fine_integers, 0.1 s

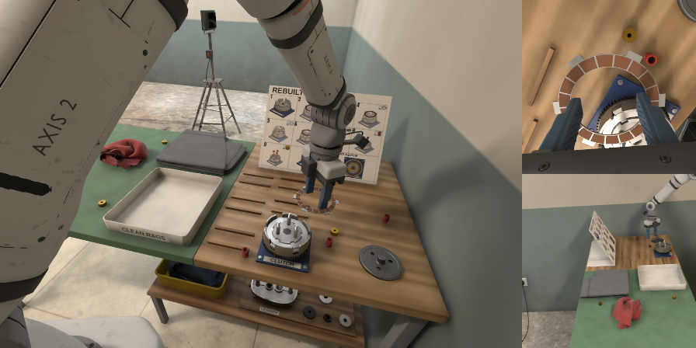R 435 -420 944, 1 -1 -100, -96 -29 -1, 54. Base. Camera -28 -242 1333, 82 -7 -57, -7 -100 3
43529,-42050,94358,25179,-18774,230,5362,0,0,0

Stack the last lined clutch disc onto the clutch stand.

40602,-37939,94229,24826,-19211,79,5625,-1,0,0
